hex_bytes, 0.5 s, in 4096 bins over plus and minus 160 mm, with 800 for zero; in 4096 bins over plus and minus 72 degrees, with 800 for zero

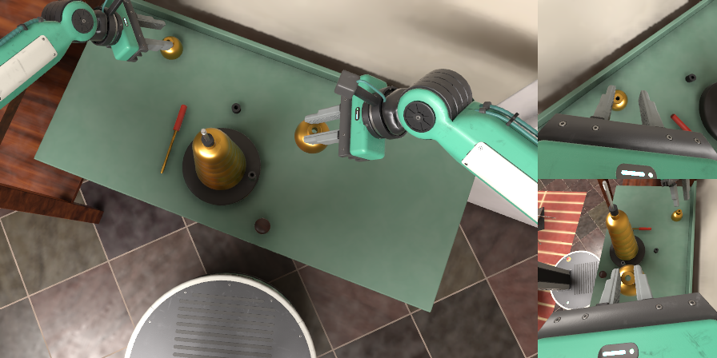R 75 756 188, -64 77 4, 7 1 100, 21. L -214 977 441, 60 76 23, 36 0 -93, 38. Base. Camera 1081, 1 99 14, 100 -1 0

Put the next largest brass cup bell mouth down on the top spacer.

DB07938F58387FB7AEFFF7CF77A84F800800800A84800800800
